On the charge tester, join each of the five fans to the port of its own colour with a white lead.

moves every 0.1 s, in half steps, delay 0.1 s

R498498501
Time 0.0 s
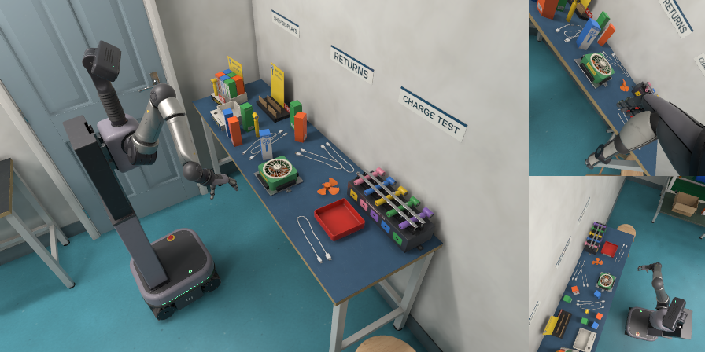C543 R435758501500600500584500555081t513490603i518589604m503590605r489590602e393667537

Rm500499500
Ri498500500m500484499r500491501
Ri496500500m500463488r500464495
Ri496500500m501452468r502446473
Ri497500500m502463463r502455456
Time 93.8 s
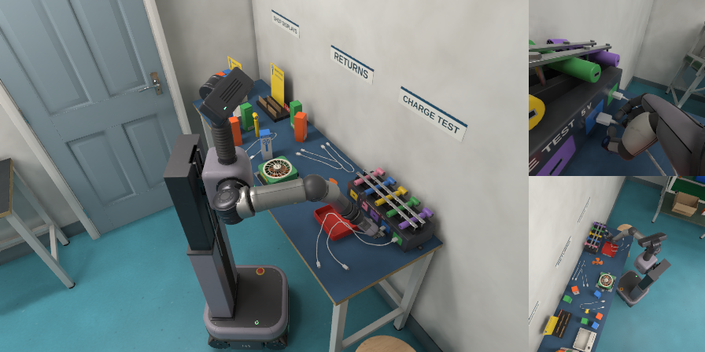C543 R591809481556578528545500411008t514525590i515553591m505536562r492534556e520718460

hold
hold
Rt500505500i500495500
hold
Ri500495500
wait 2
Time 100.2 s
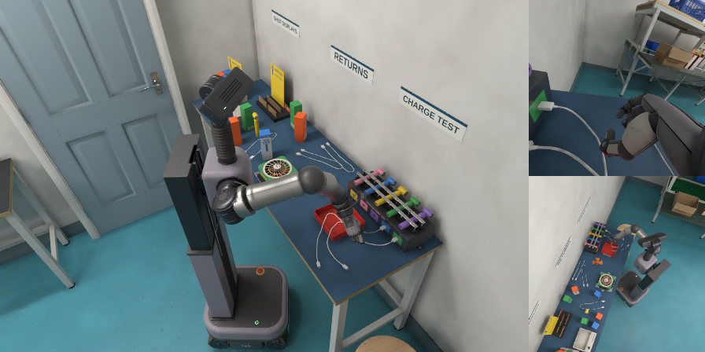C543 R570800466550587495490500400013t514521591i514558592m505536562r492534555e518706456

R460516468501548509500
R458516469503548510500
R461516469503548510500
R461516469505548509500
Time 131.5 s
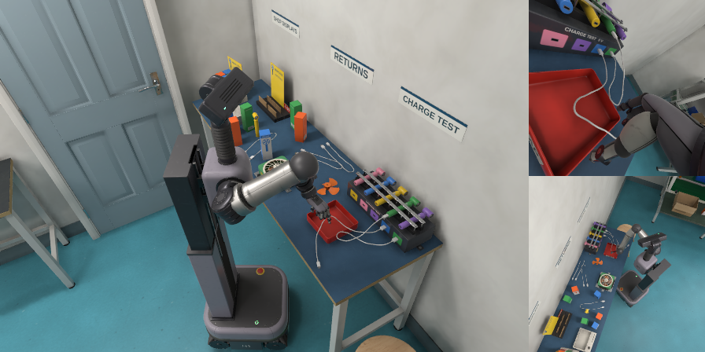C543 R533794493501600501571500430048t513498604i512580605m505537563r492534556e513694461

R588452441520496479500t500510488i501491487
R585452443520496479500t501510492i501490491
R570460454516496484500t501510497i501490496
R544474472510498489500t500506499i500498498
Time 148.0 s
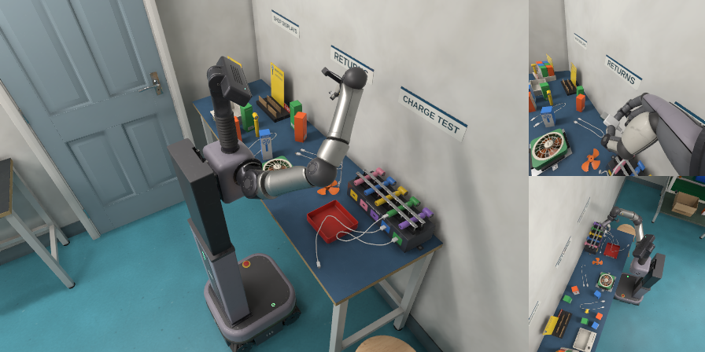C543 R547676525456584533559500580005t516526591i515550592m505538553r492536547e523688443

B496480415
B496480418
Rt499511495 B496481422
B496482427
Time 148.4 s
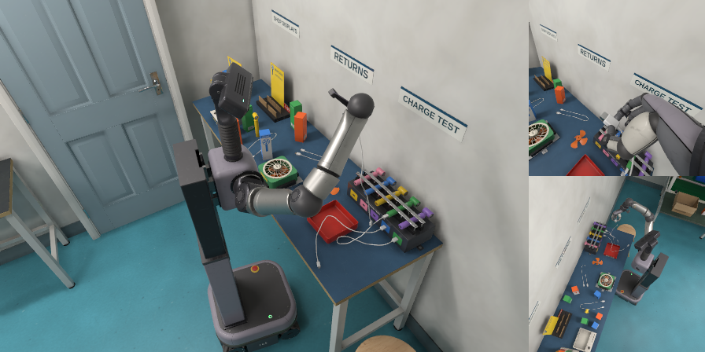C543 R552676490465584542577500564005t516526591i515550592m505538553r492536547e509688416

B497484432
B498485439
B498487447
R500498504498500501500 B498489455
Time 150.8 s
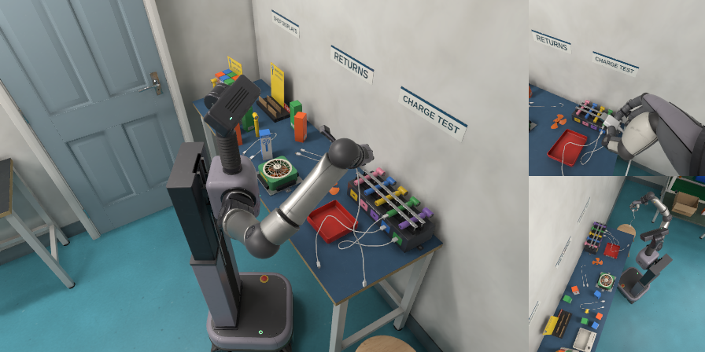C543 R545676444480584551593500536005t515526591i515550592m505538553r492536547e481687387

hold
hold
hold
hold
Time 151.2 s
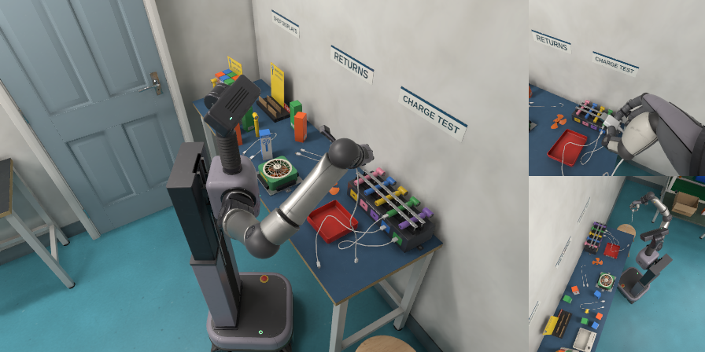C543 R545676444480584551593500536005t515526591i515550592m505538553r492536547e481687387

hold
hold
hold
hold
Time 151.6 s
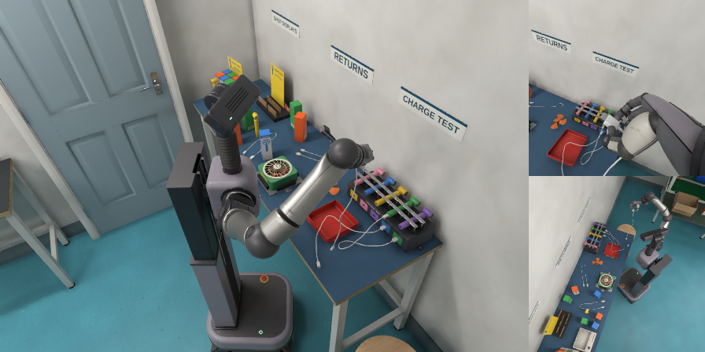C543 R545676444480584551593500536005t515526591i515550592m505538553r492536547e482687387

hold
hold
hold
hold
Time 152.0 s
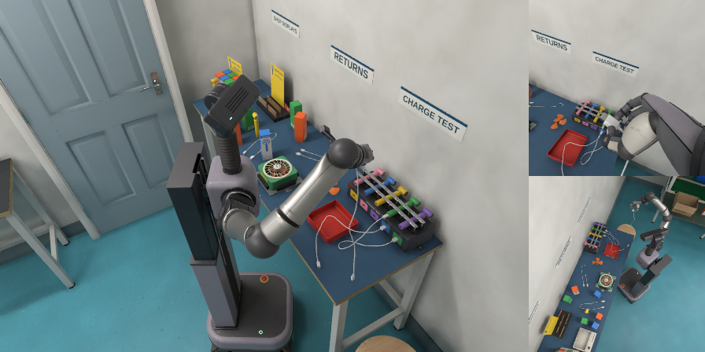C543 R545676444480584551593500536005t515526591i515550592m505538553r492536547e481687387

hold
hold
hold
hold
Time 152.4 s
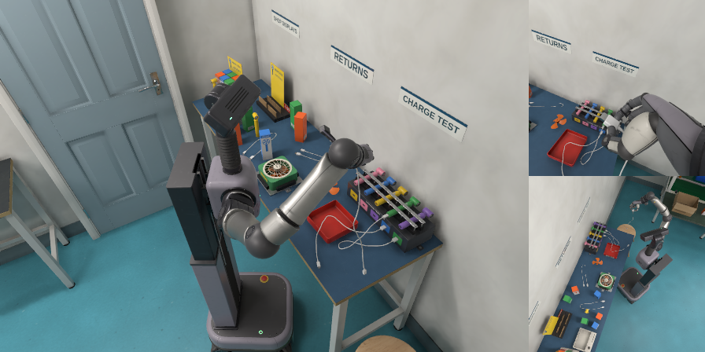C543 R545676444480584551593500536005t515526591i515550592m505538553r492536547e482687387

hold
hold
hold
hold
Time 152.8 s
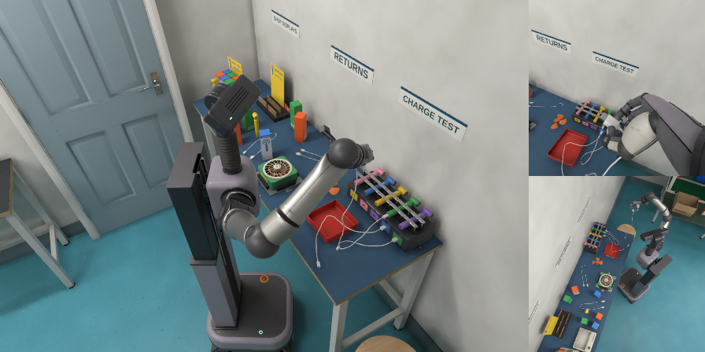C543 R545676444480584551593500536005t515526591i515550592m505538553r492536547e482687387

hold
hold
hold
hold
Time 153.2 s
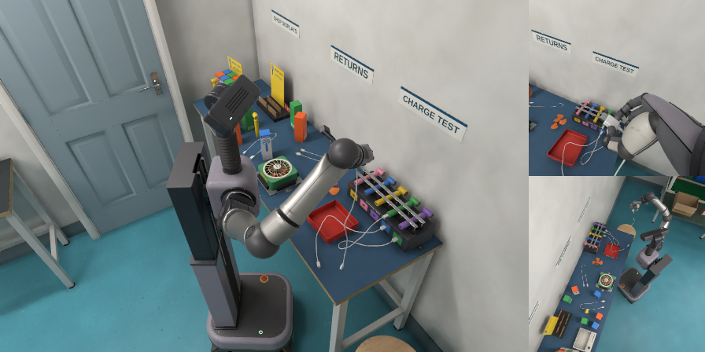C543 R545676444480584551593500536005t515526591i515550592m505538553r492536547e481687387

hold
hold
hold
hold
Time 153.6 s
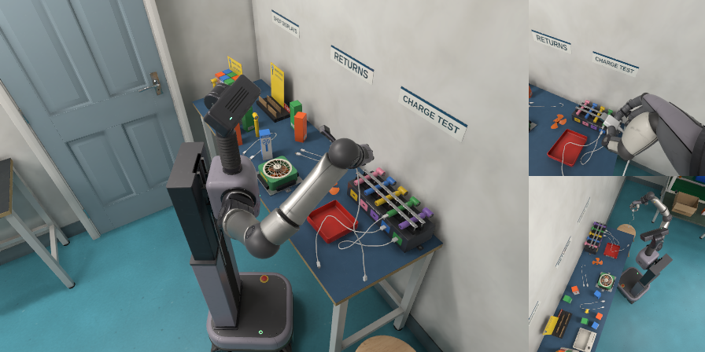C543 R545676444480584551593500536005t515526591i515550592m505538553r492536547e482687387

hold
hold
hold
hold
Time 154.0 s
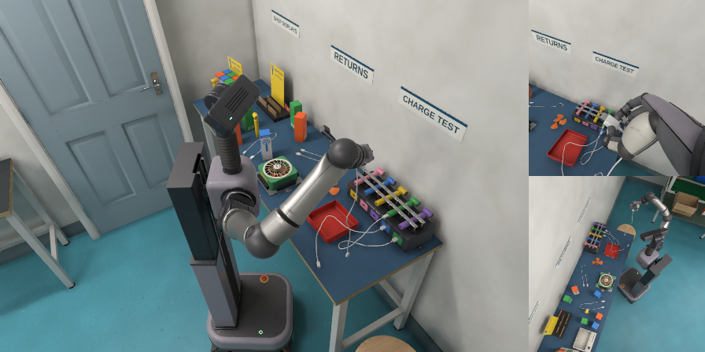C543 R545676444480584551593500536005t515526591i515550592m505538553r492536547e482687387

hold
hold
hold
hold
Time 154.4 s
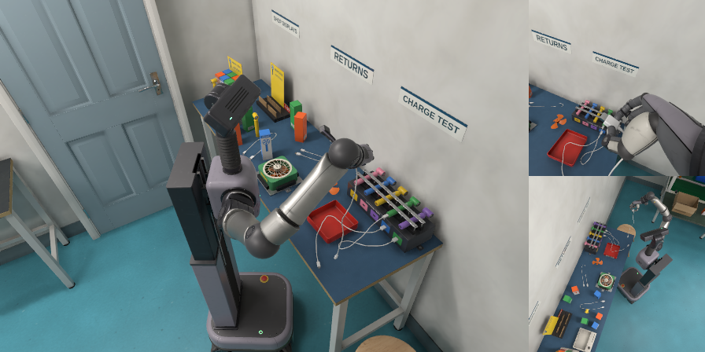C543 R545676444480584551593500536005t515526591i515550592m505538553r492536547e481687387

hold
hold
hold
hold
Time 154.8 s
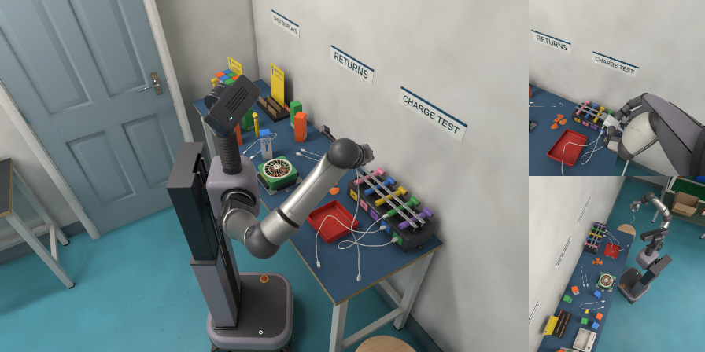C543 R545676444480584551593500536005t515526591i515550592m505538553r492536547e482687387

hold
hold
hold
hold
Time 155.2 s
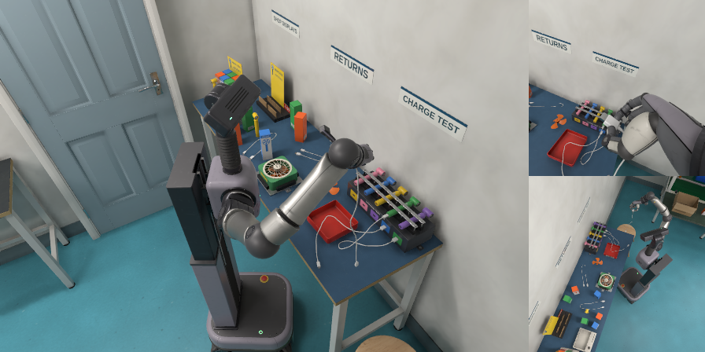C543 R545676444480584551593500536005t515526591i515550592m505538553r492536547e482687387

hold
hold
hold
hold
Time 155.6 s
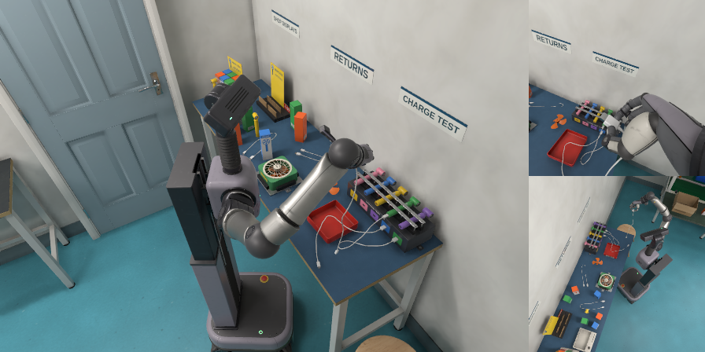C543 R545676444480584551593500536005t515526591i515550592m505538553r492536547e482687387

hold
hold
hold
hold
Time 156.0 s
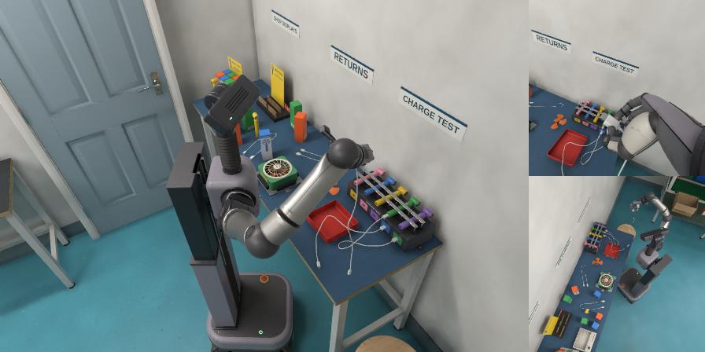C543 R545676444480584551593500536005t515526591i515550592m505538553r492536547e481687387

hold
Rt499511495
hold
hold
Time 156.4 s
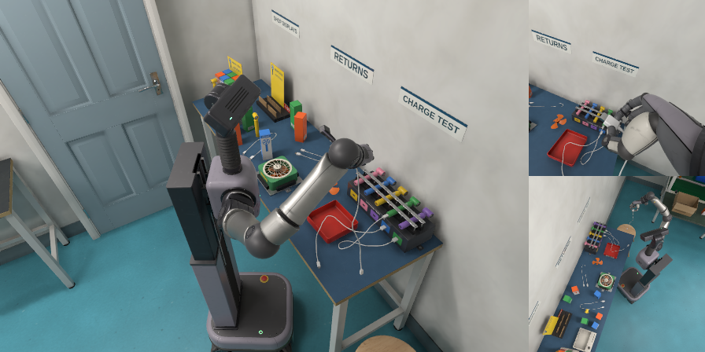C543 R545676444480584551593500536005t515526591i515550592m505538553r492536547e482687387

hold
hold
hold
hold
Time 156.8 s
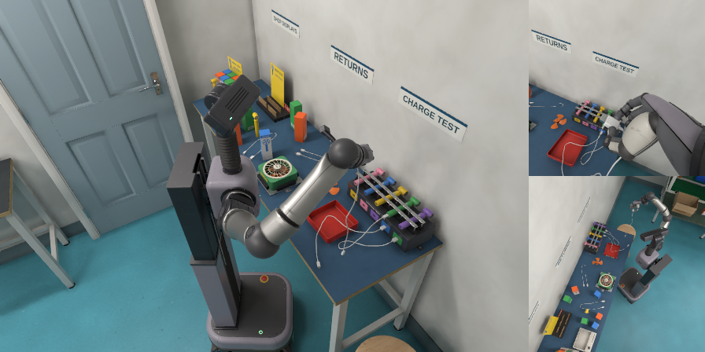C543 R545676444480584551593500536005t514526591i515550592m505538553r492536547e482687387

hold
hold
hold
hold
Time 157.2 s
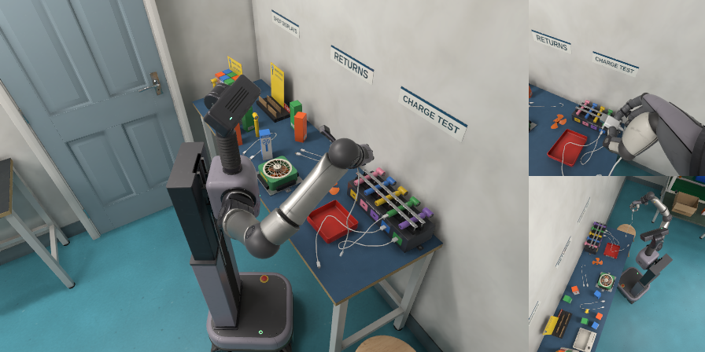C543 R545676444480584551593500536005t514526591i515550592m505538553r492536547e482687387

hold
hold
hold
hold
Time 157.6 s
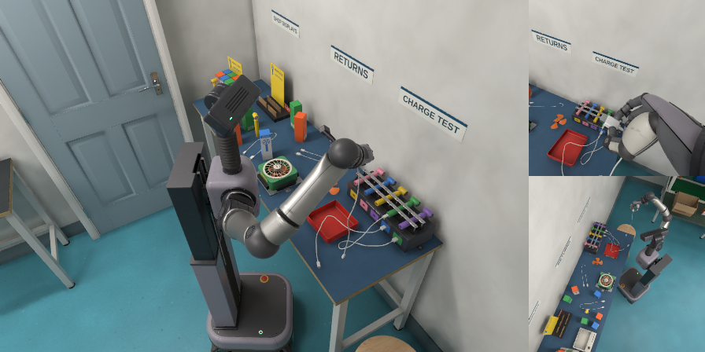C543 R545676444480584551593500536005t514526591i515550592m505538553r492536547e482687387

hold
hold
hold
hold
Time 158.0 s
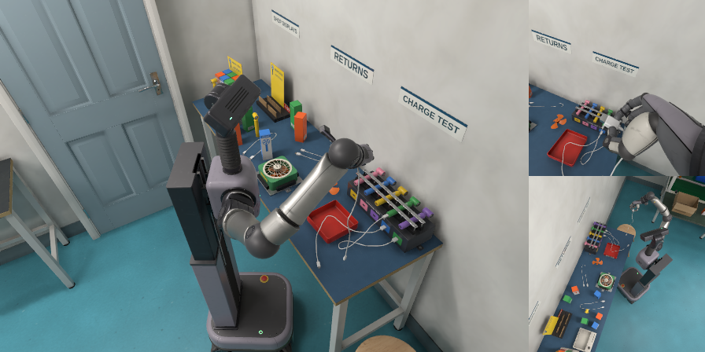C543 R545676444480584551593500536005t514526591i515550592m505538553r492536547e482687387

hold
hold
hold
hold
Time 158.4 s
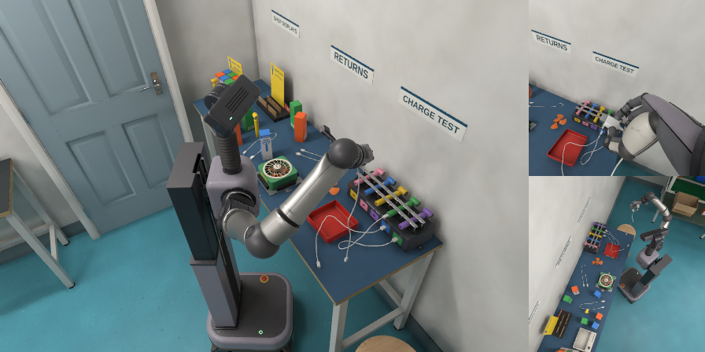C543 R545676444480584551593500536005t514526591i515550592m505538553r492536547e482687387

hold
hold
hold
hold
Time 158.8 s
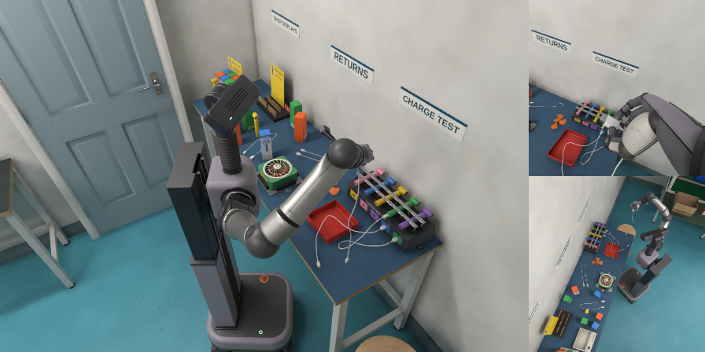C543 R545676444480584551593500536005t514526591i515550592m505538553r492536547e482687387

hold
Re508508498
Re519518496
Re526526496
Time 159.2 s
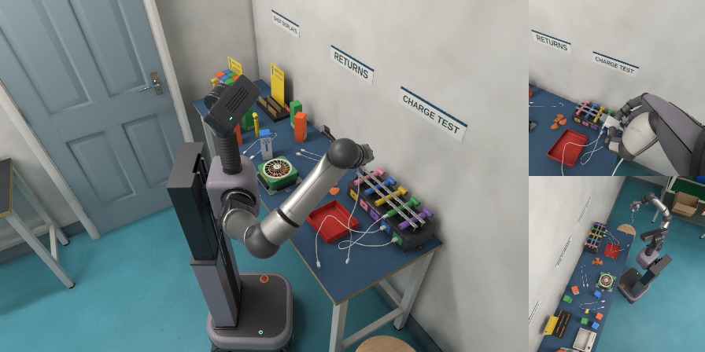C543 R545676444480584551593500536005t514526591i515550592m505538553r492536547e482687387

Re530530496
Re531530498
R499504505t502511496i503488492e528530497
R496524516e517532490
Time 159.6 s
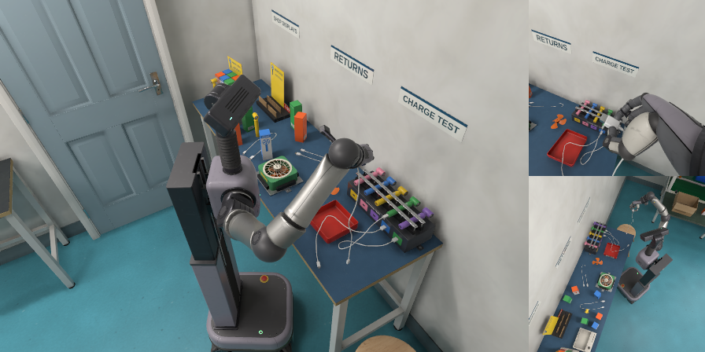C543 R545676444480584551593500536005t514526591i515550592m505538553r492536547e486692387

R494548529500498500500
R491564536
R492570535
R493564527
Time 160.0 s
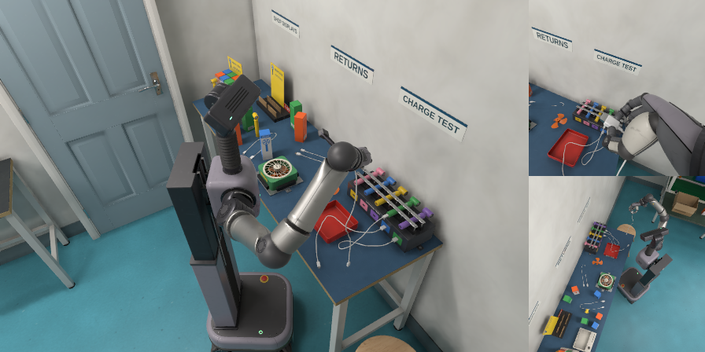C543 R545681447480584550593500537005t514526591i515550592m505538553r492536547e488697385

R495560524
R496568533499500498500
R494580550497500499500
R494592573496502498500
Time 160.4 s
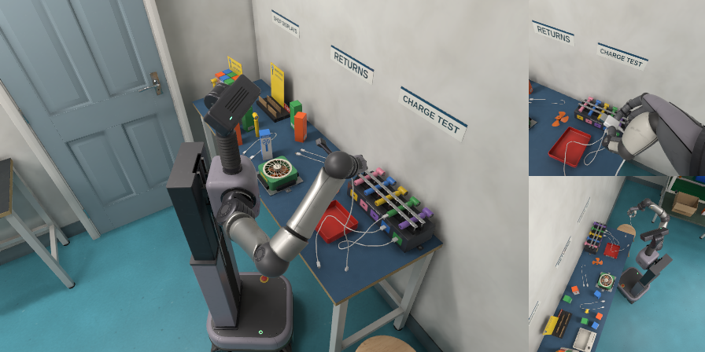C543 R544692451480584550593500537005t514526591i515550592m505538553r492536547e486701382

R493600587495506499500
R494604596494514497500
R494604596494524497500
R496592588494534497500
